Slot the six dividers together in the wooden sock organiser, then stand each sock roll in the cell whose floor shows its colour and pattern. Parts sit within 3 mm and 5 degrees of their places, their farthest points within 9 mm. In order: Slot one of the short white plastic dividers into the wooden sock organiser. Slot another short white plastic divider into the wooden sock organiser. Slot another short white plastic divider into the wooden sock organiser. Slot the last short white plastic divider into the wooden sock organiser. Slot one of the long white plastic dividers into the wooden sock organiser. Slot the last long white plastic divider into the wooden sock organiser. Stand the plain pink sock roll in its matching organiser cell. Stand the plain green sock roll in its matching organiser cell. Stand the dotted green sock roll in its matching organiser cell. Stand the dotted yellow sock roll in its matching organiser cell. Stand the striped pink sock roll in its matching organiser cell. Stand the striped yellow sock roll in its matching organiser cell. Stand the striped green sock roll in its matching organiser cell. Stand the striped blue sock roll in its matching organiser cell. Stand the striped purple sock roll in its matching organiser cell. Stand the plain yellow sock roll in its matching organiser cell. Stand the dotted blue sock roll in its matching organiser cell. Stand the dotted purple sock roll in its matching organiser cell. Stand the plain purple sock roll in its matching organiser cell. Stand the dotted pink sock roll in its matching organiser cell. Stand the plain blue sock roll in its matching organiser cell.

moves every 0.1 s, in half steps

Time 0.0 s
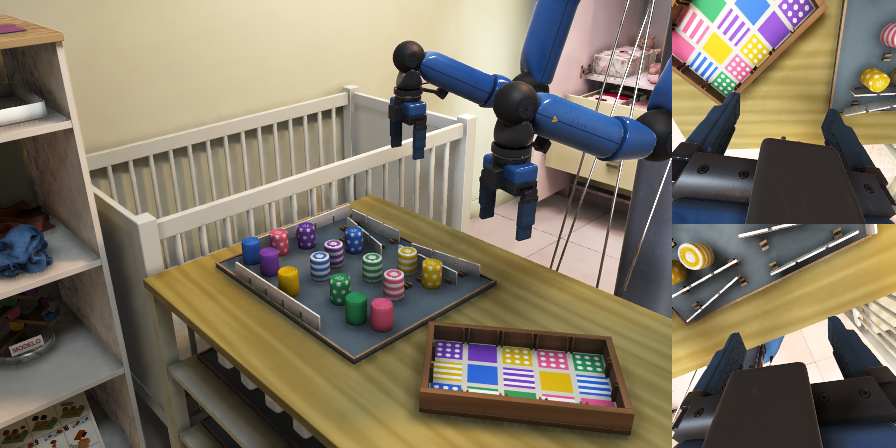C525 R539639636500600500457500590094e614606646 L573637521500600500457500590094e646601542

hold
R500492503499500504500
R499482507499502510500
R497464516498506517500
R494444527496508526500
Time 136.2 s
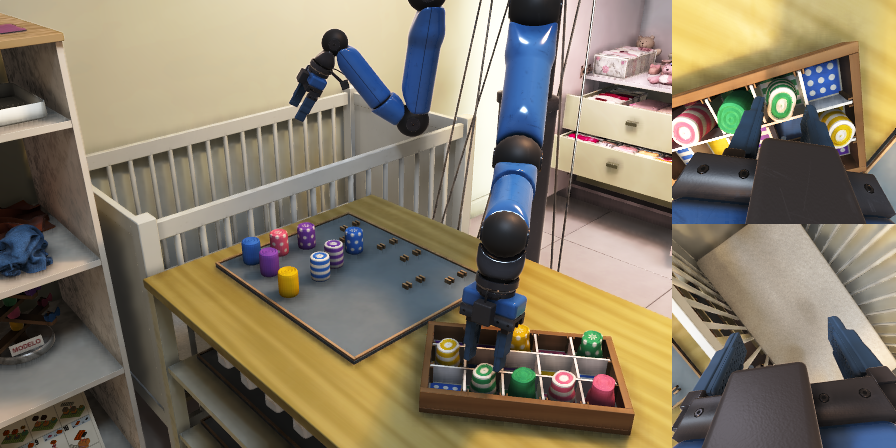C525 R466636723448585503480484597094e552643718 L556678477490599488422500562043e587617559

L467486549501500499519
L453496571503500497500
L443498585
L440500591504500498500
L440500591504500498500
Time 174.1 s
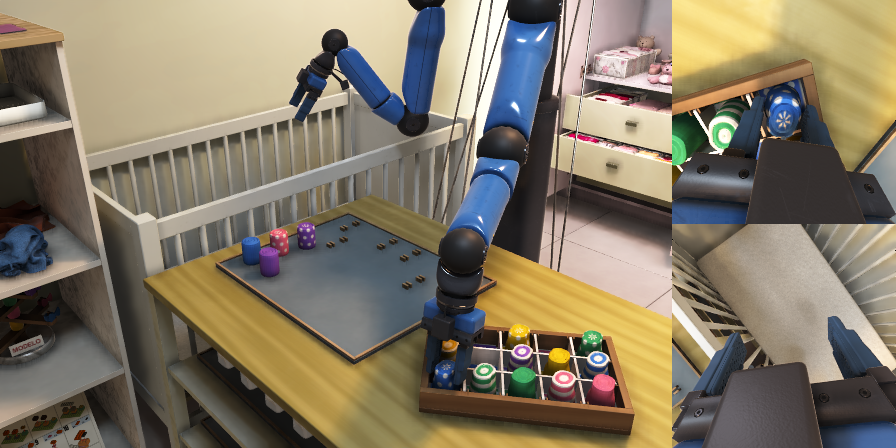C525 R466636723448585503480484597094e552643718 L541687478490599488422500562044e578612557

L500486500
L500472500
L500456503
L496448510
L485458535
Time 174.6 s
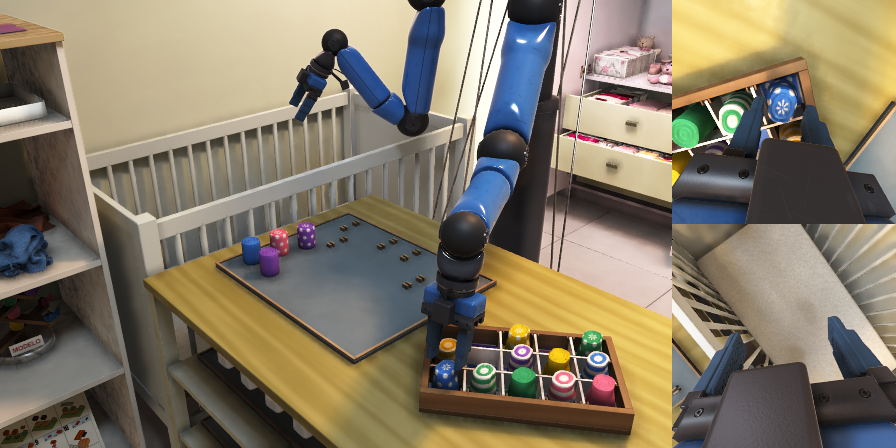C525 R466636723448585503480484597094e552643718 L541678479490599488421500562044e579614559

L472476564501500499518
L461490583503500497500
L456498592
L456500595504500498500
L457500596
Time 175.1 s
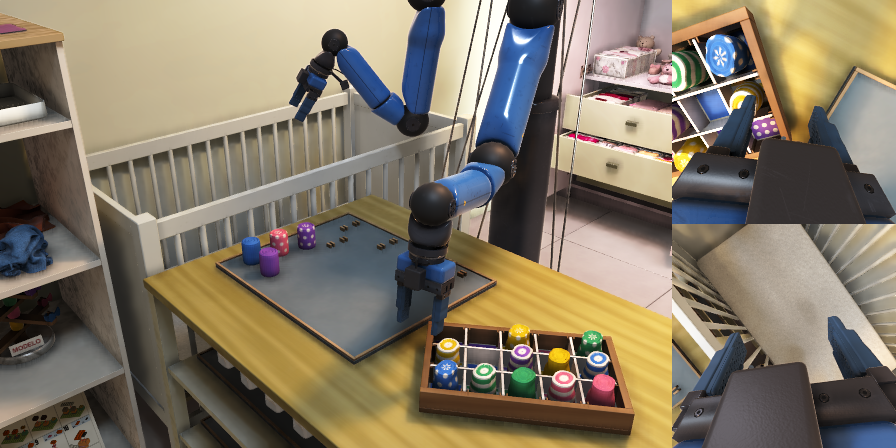C525 R465636723448585503480484597094e552643718 L531674502492599490421500562062e578626575

L457502596504500498500
L457502596
L456500595503500497500
L456500595
L456500595504500498500
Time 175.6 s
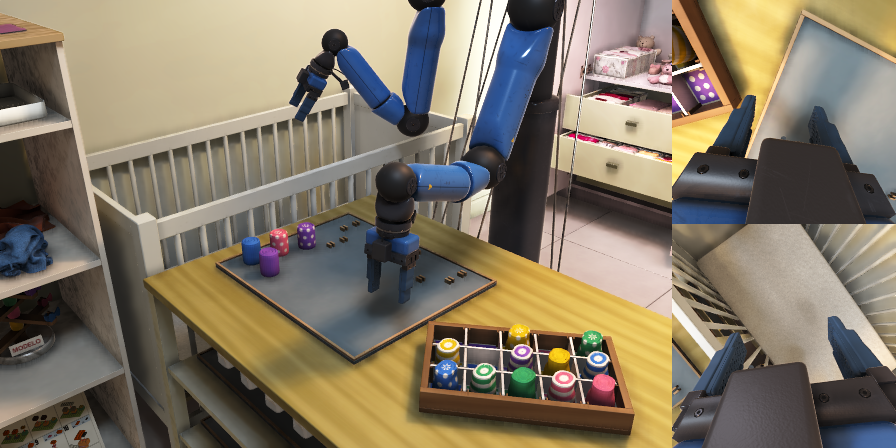C525 R466636723448585503480484597094e552643718 L519675528494599491421501562062e576633590

L457500596
L457500596504502498500
L457500593
L457500593504500498500
L456500595
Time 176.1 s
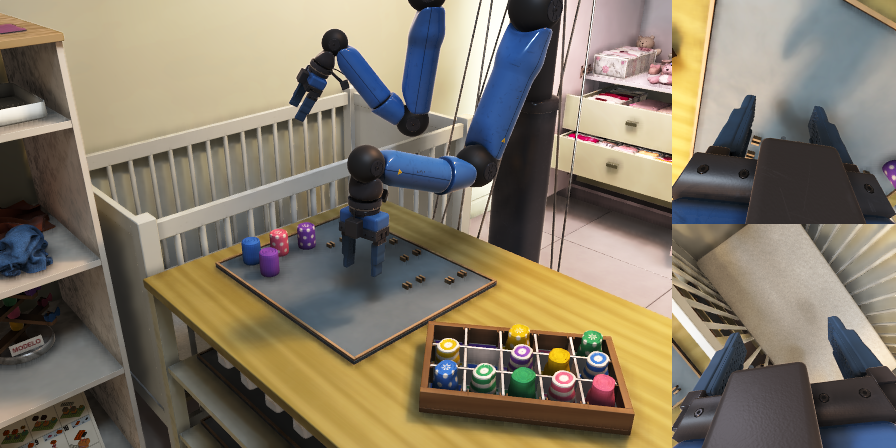C525 R466636723448585503480484597094e552643718 L508675552496600494422500562062e574635600

L456500595503500500500
L457500596504500498500
L457500596
L456500595504500498500
L456500595
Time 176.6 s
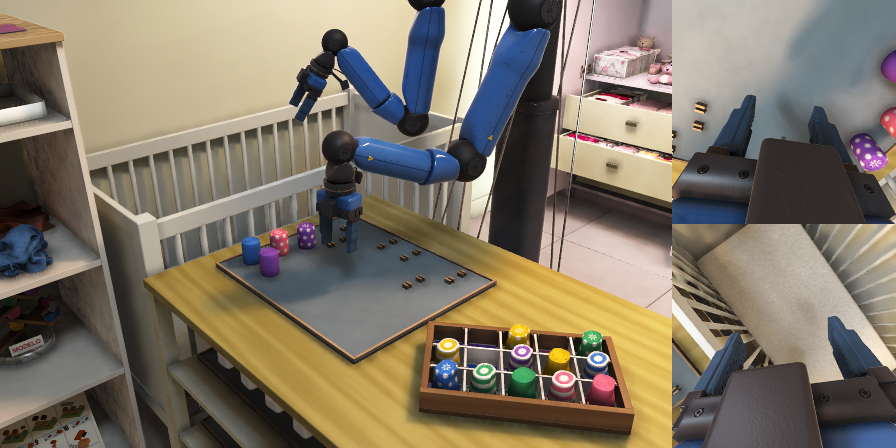C525 R466636723448585503480484597094e552643718 L495675582498600497421500562062e570635608

L456498595503500500500
L459498594504500498500
L459500594
L456500595501500499500
L457504593504500498500
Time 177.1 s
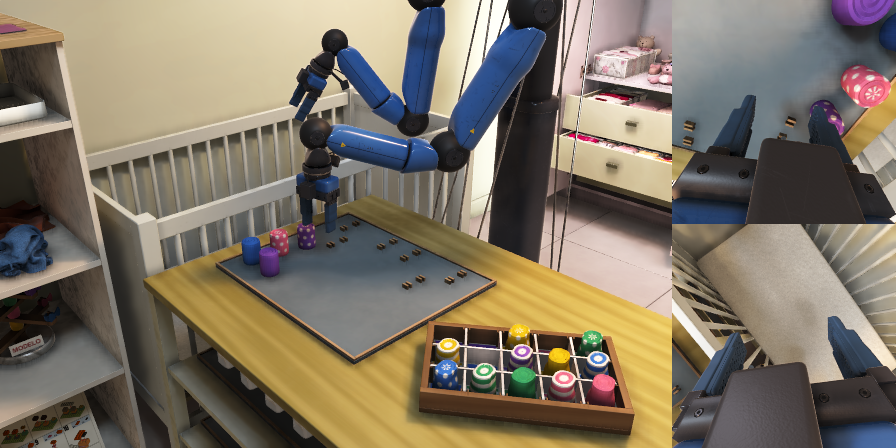C525 R466636723448585503480484597094e552643718 L484675606499600498421500562062e561631617

L460510587
L465514576
L476518551
L489520525
L498512509
